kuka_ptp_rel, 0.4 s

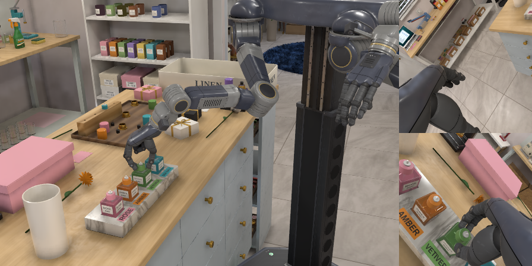R joints -50 60 66 70 -74 -67 36, 613 -136 102, 1 -1 -100, 73 -69 1, 26, tips 15 26 124, 24 66 125, 7 68 125, -10 43 56, -22 41 51. L joints 92 79 -42 113 87 -102 13, 355 401 350, 0 0 -100, -100 0 0, 96, tips 15 12 123, 21 -106 124, 4 -106 125, -13 -107 122, -28 -104 102. Torso joints 687. Base. Camera 1259 902 737, -59 -70 -40, -75 66 -3

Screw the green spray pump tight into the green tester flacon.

R: PTP_REL {A1 4.97, A2 -4.45, A3 0.71, A4 9.88, A5 36.95, A6 -2.06, A7 -56.94}
R: GRIP(26.1)
R: SET_index({index_x 0.0, index_y 1.5, index_z 0.1})
L: PTP_REL {A1 0.03, A2 -0.02, A3 0.02, A4 -0.04, A5 0.01, A6 -0.01, A7 -0.06}
